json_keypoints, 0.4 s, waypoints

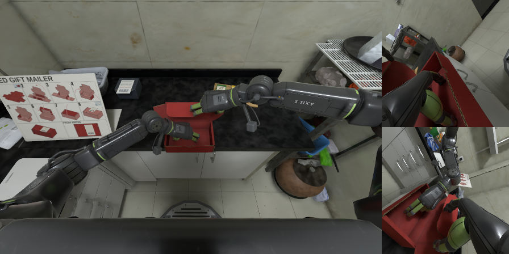R 471 -61 972, 44 16 -88, -12 99 12, 78, tips 15 2 124, 24 92 125, 6 97 125, -10 40 66, -21 39 59. L 438 28 809, 25 -3 -97, 1 100 -3, 87, tips 12 4 124, 22 -99 125, 7 -98 125, -10 -41 64, -22 -39 58. Base. Head 0 55. Camera 91 -1 1413, 57 0 -82, 0 -100 0
{"right": {"points": [418.7, -79.9, 1078.3, 477.1, -108.8, 966.3, 465.8, -12.4, 978.2], "thumb": [15.0, 1.9, 124.1], "index": [23.7, 91.9, 125.4], "middle": [5.8, 97.3, 124.7], "ring": [-9.5, 40.3, 65.7], "little": [-21.4, 39.1, 59.4]}, "left": {"points": [407.7, 31.0, 925.6, 438.4, 81.2, 808.1, 437.0, -25.8, 810.8], "thumb": [11.7, 3.8, 124.2], "index": [22.0, -98.5, 125.1], "middle": [6.7, -97.9, 125.4], "ring": [-10.2, -40.9, 63.9], "little": [-21.7, -39.5, 57.7]}, "base": [0.0, 0.0, 0.000], "head": [0.002, 0.960]}

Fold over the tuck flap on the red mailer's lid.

{"right": {"points": [422.1, -51.4, 1058.3, 486.2, -107.4, 961.8, 496.1, -15.4, 959.4], "thumb": [14.8, 1.8, 124.1], "index": [23.7, 91.8, 126.1], "middle": [6.7, 87.4, 125.1], "ring": [-9.6, 39.7, 65.2], "little": [-21.2, 39.1, 59.5]}, "left": {"points": [407.3, 33.6, 913.7, 436.9, 84.0, 796.1, 435.1, -22.6, 798.4], "thumb": [14.9, 3.5, 124.6], "index": [23.3, -97.6, 125.5], "middle": [6.7, -98.3, 125.4], "ring": [-10.2, -40.9, 64.3], "little": [-20.7, -39.5, 58.8]}, "base": [0.1, -0.1, 0.000]}
